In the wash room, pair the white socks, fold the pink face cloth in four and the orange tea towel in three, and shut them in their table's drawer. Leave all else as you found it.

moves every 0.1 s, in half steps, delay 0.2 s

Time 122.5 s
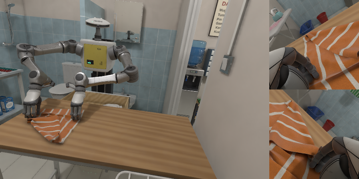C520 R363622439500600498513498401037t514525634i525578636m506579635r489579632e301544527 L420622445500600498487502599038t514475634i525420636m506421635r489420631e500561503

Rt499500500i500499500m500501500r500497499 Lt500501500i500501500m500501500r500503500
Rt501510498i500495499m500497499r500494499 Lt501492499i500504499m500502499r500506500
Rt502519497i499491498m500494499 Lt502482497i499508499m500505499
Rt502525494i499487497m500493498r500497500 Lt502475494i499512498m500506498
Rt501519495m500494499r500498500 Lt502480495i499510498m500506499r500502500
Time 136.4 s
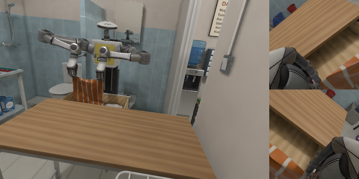C520 R378595552503597524488524404000t518548633i526561636m506560635r489554631e298521597 L434595545503597524512476596000t519451631i525438635m507441634r489442631e525543562

R489554421488500501500t501517493 L491554422488498503500t501487494
R492566434491500500500t501517493 L493566432490500502500t501487494
R492576443491500500500t501517492 L494576444493500501500t501487494
R492582447491500500500t501517492e523560480 L494582448492500503500t501487494
R494582453491500500500t501517492 L494584453490500502500t501487494
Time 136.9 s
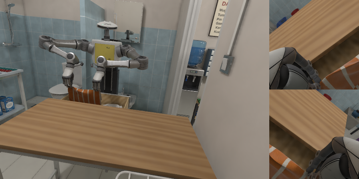C520 R376611531502599516488516402000t518549633i526561636m506560635r489554631e303534592 L432611524502599516512483598000t519451631i525438635m507441634r489442631e521553562

R496582471488500501500t501517492 L498584472488500501500t501487494e485552508
R499580497486502502500t501517492 L501580498486500502500t501487494e495554515
R505562540483502503500t501517492 L505562540482500505500t501487494e512558526
R510546576479500501500t501517492 L510546576480498504500t501487494e525560535
R511546592478500500500t501517493 L513546591479498503500t501487494e525566541
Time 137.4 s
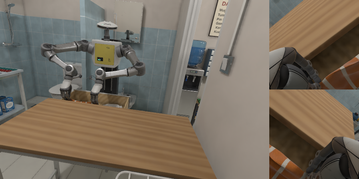C520 R375634524501600508488508401000t518548633i526561636m506560635r489554631e306550591 L431634517502600508513492599000t519451631i525438635m507441634r489442631e519567566

R511556588479500503500t501517493 L511554588479500503500t501487494e521568544
R510560580480500504500t501517493 L510560580480500504500t501487494e514568545
R510560576481500502500t501517492 L510560576481500502500t501487494e509564545
R508546562486500502500t501517492 L508546562486500502500t501487494
R506530543491500500500t501517492 L506530543490500502500t501487494
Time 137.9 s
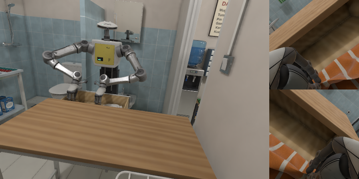C520 R377648546498599489488488401000t518548633i526561636m506560635r489554631e302570602 L433648539498599489512511599000t519451631i525438635m507441634r489442631e525585577

R503514521496500500500t501517492 L503514521t501487494
Rt501517492 Lt501487494
Rt501517492 Lt501487494
Rt501517493 Lt501487494
R499498502t501517493 Lt501487494
